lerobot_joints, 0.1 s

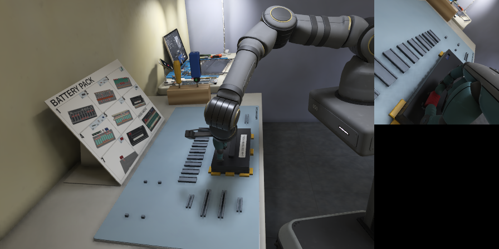R joints 13 73 57 79 100 -98 -16, 498 73 43, 6 -4 -100, -26 -96 2, 11, tips 14 22 91, 15 54 92, 5 38 53. Torso joints 535. Base. Camera 581 723 481, 0 -89 -45, -99 6 -12
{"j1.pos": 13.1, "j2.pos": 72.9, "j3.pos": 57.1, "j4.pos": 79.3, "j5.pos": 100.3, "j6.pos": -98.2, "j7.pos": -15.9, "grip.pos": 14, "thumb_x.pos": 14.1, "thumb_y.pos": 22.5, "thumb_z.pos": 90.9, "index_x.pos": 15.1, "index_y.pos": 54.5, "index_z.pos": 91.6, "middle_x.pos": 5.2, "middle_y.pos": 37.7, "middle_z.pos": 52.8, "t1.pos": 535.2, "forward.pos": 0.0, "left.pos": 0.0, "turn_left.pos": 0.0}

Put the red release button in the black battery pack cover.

{"j1.pos": 13.3, "j2.pos": 73.4, "j3.pos": 56.9, "j4.pos": 79.4, "j5.pos": 99.9, "j6.pos": -97.3, "j7.pos": -16.3, "grip.pos": 0, "thumb_x.pos": 13.8, "thumb_y.pos": 28.6, "thumb_z.pos": 88.6, "index_x.pos": 16.5, "index_y.pos": 46.6, "index_z.pos": 87.8, "middle_x.pos": 5.2, "middle_y.pos": 37.2, "middle_z.pos": 53.5, "t1.pos": 535.2, "forward.pos": -0.1, "left.pos": -0.1, "turn_left.pos": 0.0}
